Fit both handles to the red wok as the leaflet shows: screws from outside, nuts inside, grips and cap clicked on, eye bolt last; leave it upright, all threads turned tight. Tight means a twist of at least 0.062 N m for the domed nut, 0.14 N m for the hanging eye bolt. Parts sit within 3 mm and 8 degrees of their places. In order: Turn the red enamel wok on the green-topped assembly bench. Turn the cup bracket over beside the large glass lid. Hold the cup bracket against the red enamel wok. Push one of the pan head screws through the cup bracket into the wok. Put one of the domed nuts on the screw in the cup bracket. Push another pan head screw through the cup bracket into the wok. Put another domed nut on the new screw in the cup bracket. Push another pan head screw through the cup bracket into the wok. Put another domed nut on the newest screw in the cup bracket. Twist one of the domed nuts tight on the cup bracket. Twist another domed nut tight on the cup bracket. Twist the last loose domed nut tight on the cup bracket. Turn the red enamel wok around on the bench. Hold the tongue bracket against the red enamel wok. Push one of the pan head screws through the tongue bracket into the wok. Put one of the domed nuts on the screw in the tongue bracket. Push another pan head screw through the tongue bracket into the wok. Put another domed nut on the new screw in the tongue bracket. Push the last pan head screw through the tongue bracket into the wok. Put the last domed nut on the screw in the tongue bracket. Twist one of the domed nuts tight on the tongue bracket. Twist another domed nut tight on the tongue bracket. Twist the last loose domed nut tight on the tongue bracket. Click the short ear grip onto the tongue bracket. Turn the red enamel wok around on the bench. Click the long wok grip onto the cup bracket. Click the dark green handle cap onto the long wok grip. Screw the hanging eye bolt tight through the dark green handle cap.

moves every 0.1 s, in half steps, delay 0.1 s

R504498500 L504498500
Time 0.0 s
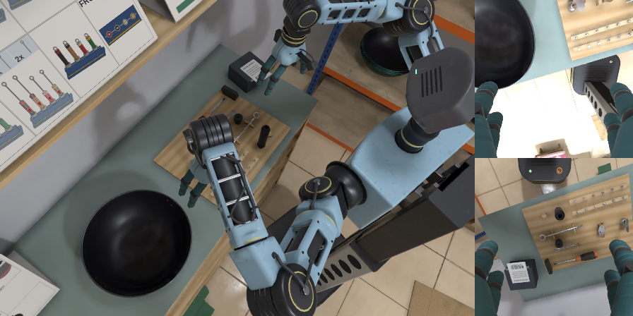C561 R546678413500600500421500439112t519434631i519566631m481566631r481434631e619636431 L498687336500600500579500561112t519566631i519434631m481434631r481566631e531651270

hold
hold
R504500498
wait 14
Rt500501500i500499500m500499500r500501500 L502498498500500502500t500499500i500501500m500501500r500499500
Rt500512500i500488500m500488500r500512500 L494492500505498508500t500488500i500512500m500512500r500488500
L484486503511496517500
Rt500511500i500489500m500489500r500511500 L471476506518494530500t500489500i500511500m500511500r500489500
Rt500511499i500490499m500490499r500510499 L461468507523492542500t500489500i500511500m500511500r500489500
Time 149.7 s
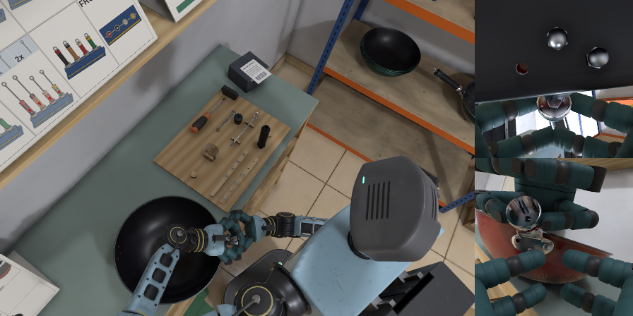C561 R512755324408469478488468594013t519485610i519515609m481514609r481485609e635746325 L524744316587548514491488599020t519518607i519482608m481495607r481505606e462688240

R565414584503476508500 L499494510481492492500
R565410588503474508500 L501494508484494495500
R563408589503474508500e542472604
R563408587503472508500e536466601
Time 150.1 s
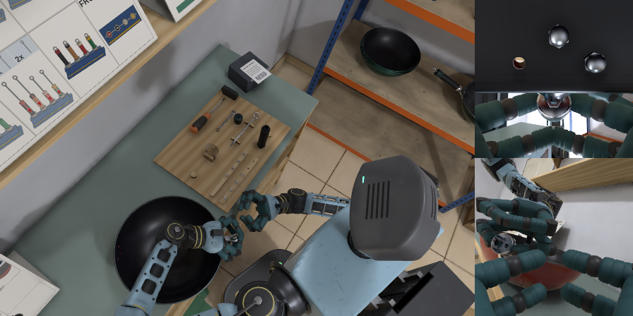C561 R523742337412467466477466591013t519485610i519515609m481514609r481485609e644743339 L524743318589545512486501599020t519518607i519482608m481495607r481505606e461688242

R561410585503472508500e525468586 L502498500
R558416579505468506500e512474573
R547432562508462503500e494476574
R537446543512454499500
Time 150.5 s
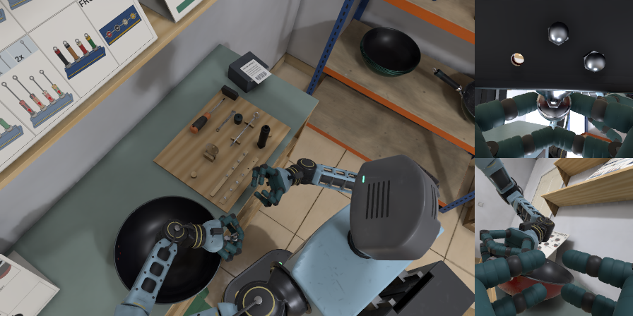C561 R533728351419465452464463586013t519485610i519515609m481514609r481485609e650738354 L524742318589544512485503599020t519518607i519482608m481495607r481505606e461688243

R528462528516446495500
R522474520521444492500
R519486514525446486500
R515498509528448480500
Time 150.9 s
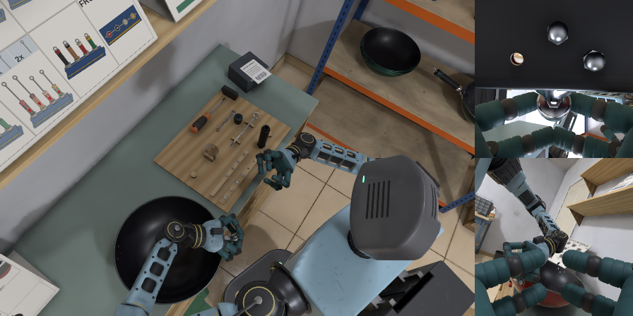C561 R538721356433470433445459573013t519485610i519515609m481514609r481485609e645734367 L524742318589544512485503599020t519518607i519482608m481495607r481505606e461688243

R514506505532452475500
R512514505534454471500
R509520507539460467500
R507526509541464465500
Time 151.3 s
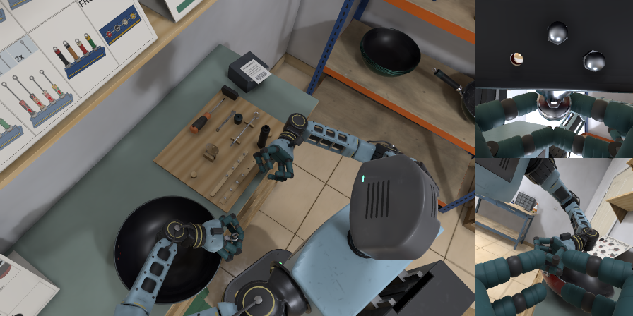C561 R541722357455491411421457544013t519485610i519515609m481514609r481485609e637729378 L524742318589544512485503599020t519518607i519482608m481495607r481505606e461688243

R505530510543470463500
R505532512547474462500e456452549
R503534516549480462500e462446549
R502536520551486460500
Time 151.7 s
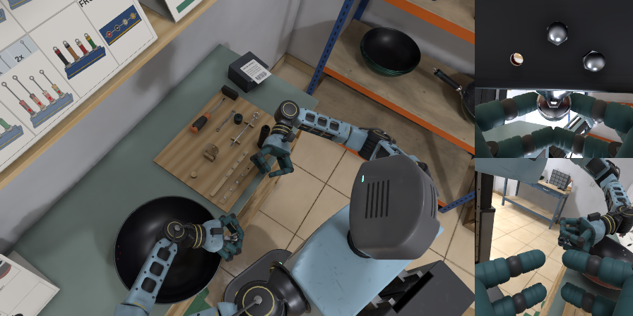C561 R542726358471515405409465522013t519485610i519515609m481514609r481485609e629723387 L524742318589544512485503599020t519518607i519482608m481495607r481505606e461688242

R500538524553492460500
R500538528553496460500
R498538530555502462500
R495538532557506464500
